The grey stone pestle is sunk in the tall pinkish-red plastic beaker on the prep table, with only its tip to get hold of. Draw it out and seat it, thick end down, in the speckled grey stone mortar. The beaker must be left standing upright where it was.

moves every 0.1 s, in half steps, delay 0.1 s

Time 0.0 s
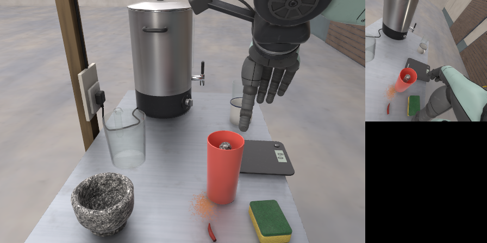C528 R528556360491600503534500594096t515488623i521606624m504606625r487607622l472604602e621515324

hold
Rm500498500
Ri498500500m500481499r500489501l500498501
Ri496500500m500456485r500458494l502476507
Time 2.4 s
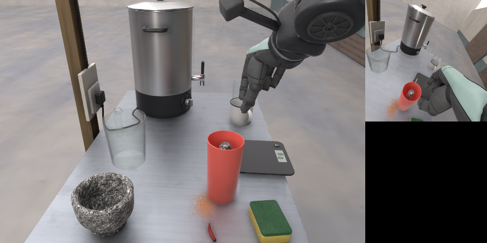C528 R528558374478597513506488599015t515525624i515567625m506544574r490540566l479539560e634515323

R500532530510480504500t501509498i501491498m500500498r500501498l500501498
R500534530510480502500t499495502i499505502m500500501r500500501l500500501
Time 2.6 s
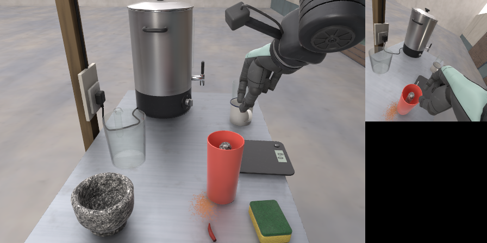C528 R528560376476596514500486599006t516531623i516561624m507543573r490540565l479539559e637516323

R500540532508480502500i499507502
R502544532508480502500
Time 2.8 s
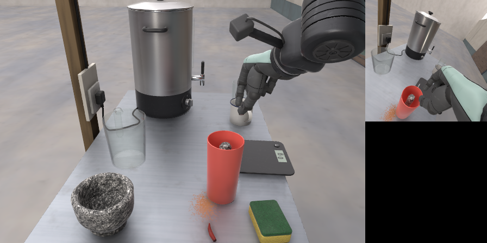C528 R528563379475596515494483598007t516530623i516562625m506543573r490540565l479539559e638516322

R502548534508480502500m500500501
R500552532510480502500
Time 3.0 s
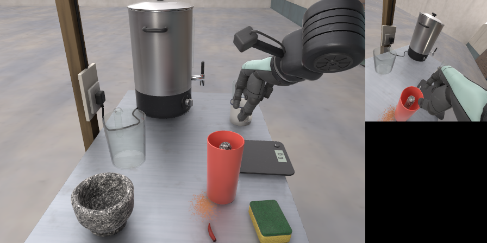C528 R528567382474595516489481597013t515527625i515567626m506544574r490540566l479539559e640516322

R500550530508482502500
R500546526508484502500
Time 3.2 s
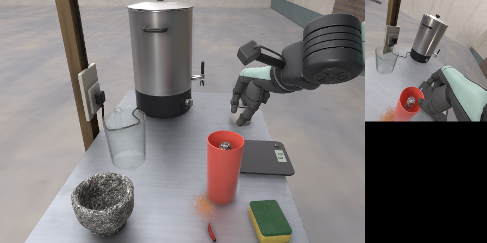C528 R528572385472595517483478596014t515526625i515567626m506544574r490540566l479539560e640516322

R500534518506488500500
hold
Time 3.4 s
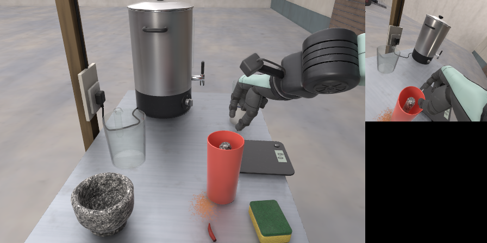C528 R528576387471594518478475594014t515526625i515567626m506544574r490540566l479539560e641516321

hold
hold
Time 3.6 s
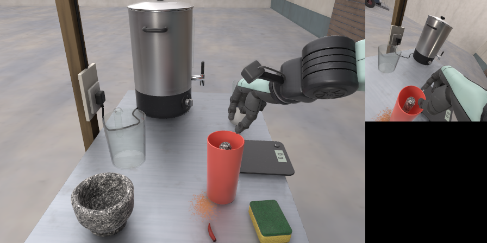C528 R528577388471594518477475594014t515526625i515567626m506544574r490540566l479539560e640516321

R500500500
R498504500496500496500
R494508500494500490500
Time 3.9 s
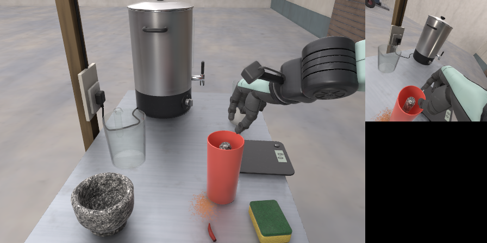C528 R528577388471594518477475594014t515526625i515567626m506544574r490540566l479539560e640516321

R488514500488500482500
R482518500484500474500
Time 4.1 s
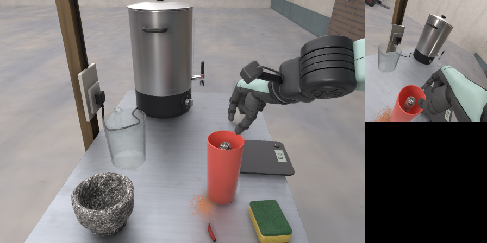C528 R528578388474595516476478594014t515526625i515567626m506544574r490540566l479539560e638516322

R478522500482500468500
R476526500480500466500
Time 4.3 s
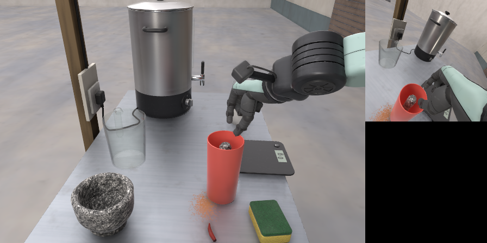C528 R527579388479597512475482595014t515526625i515567626m506544574r490540566l479539560e635516322

R480534498482500470500
R484542500486500476500
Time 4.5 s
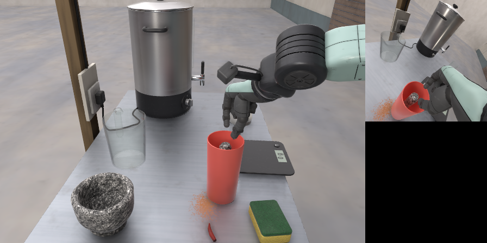C528 R525581387489599507474490596014t515526625i515567626m506544574r490540566l479539560e629515324

R490544500492500486500
R496542500
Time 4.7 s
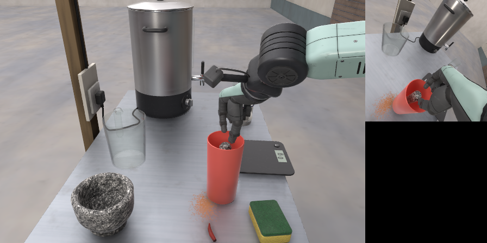C528 R524584387497600502473497596014t515526625i515567626m506544574r490540566l479539560e623515325

R500536500498500498500
R500530500
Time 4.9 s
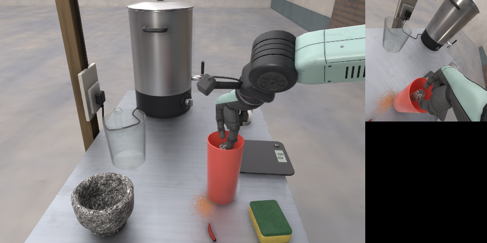C528 R523588387500600500473500596014t515526625i515567626m506544574r490540566l479539560e620515325

R500526500
R500522500
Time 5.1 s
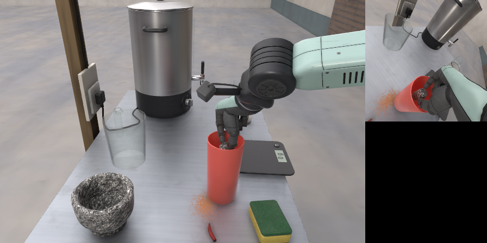C528 R524591387500600500473500596014t515526625i515567626m506544574r490540566l479539560e620515325

R500516498
hold
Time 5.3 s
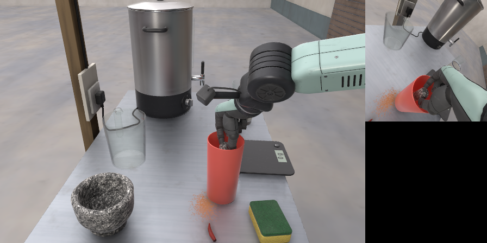C528 R523593387500600500473500596012t515527624i515567626m506544574r490540566l479539560e619515326

hold
Rt501498500
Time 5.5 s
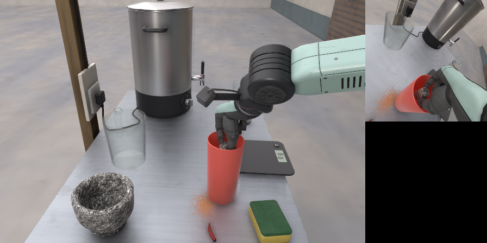C528 R523593387500600500473500596012t514528624i515567626m506544574r490540566l479539560e619515326

hold
Rt501497500
Ri500501499
R500508500t501509498i501491498m500500499r500500499l500500499
R500510500t502519494i503482494m500500497r500500497l501500497
Rt503527491i504475491
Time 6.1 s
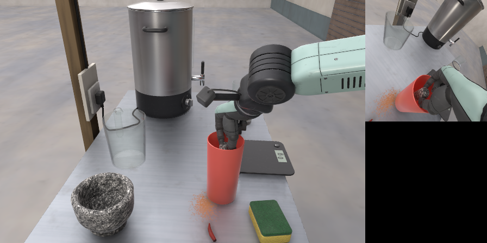C528 R523593387500600500473500596011t515529624i515566625m506544573r490540565l479539558e619515326

Rm500500497r500500497l501501497
Ri504475491m500500497r500500497l501500497
Rm500500497r500500497l500500498
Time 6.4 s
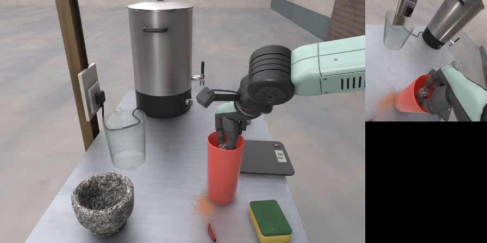C528 R523593387500600500473500596010t515529624i515565625m506544571r490540563l479539556e619515326

Rm500500497r500500497l500500498
hold
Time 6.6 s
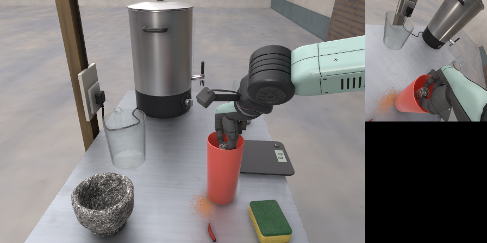C528 R523593387500600500473500596010t515529624i517565625m506544569r490540561l479539555e619515326

R500506498m500500497r500501497l500501498
R500496498
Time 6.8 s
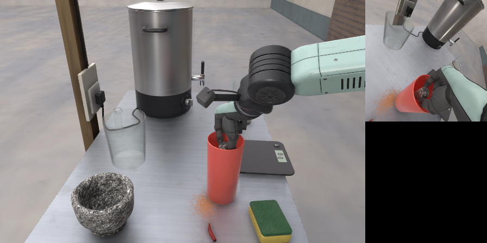C528 R523593387500600500473500596010t514529624i518565625m506544568r490540560l479540554e619515326

R500482498t504525491m500500497l500501498
R500456500500498500500t505525491m500500497r499501499
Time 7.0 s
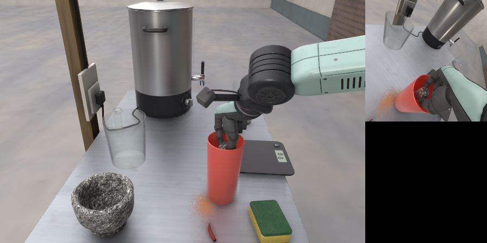C528 R523593387500600500473500596010t514529624i518565626m506544566r490540558l479540552e619515326

R500430500500494500500
R500404500500492500500
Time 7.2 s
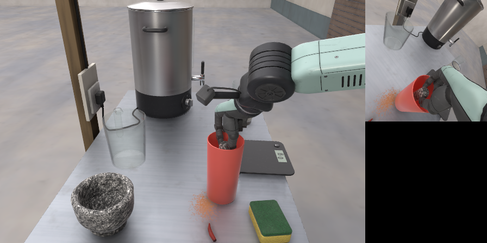C528 R523591387500600500473500596010t514529624i518565626m506544564r490541557l478541552e620515325

R500386500500490500500m500501499r500501499l500501499
R500376500500490500500
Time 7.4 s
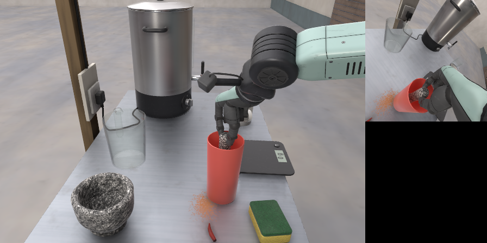C528 R523584387500600500471500596010t515529624i518565626m507544563r490541557l478541551e622515325

R500374502500490500500
R500374500500488500500t505526491r500502499
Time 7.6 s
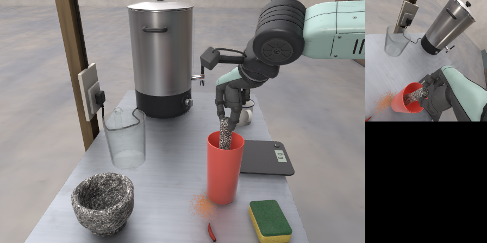C528 R523571387500600500467500595011t515529624i518565626m506545563r490542556l478542551e624515325

R498376498500488500500
R482384492500486500500
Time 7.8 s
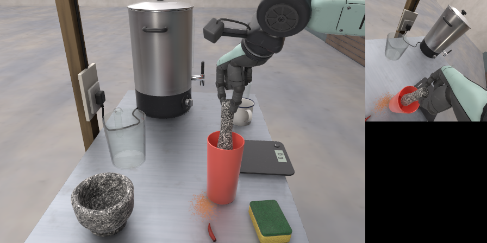C528 R523563387500600500465500594011t515529624i518565626m506545563r490542556l478542551e624515325

R460398487500486500500
R430434477500484500500e438504507
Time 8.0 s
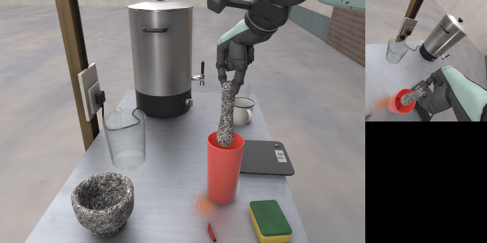C528 R523553387500600500461500592011t516529624i518566626m506545563r490543556l478542551e623515325

R406470469500484500500
R389502464500484500500
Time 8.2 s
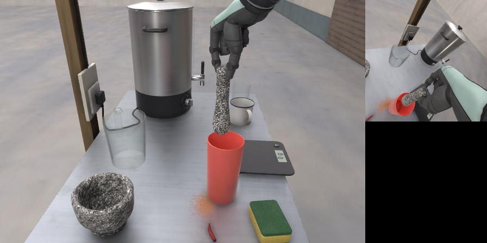C528 R518546385500600500457500590011t516529624i518566626m506545563r490543556l478542551e619515326

R385516462500486500500
R385522462500486500500
